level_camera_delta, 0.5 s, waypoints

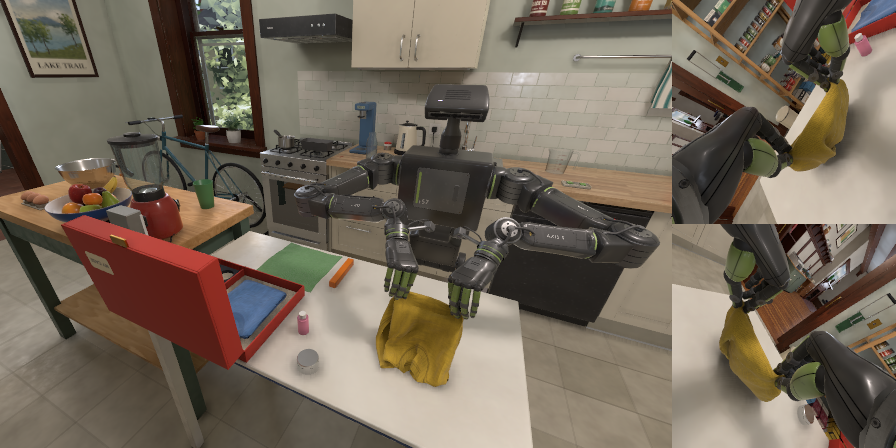R 175 512 615, -12 95 -27, 13 -26 -96, 0, tips 12 38 124, 23 48 125, 2 51 127, -13 47 122, -28 49 109. L 294 511 556, -13 95 -27, 81 26 52, 0, tips 12 -37 124, 17 -51 126, 5 -52 127, -13 -47 121, -28 -49 110. Base. Camera 1469, 0 45 89, 100 -1 0

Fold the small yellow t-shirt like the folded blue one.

R493466484507500497500t505524490i497488495m502490495l500500500 L493467484508499496500t506476491i502515494m500511495r500500500l500500500 B500500500
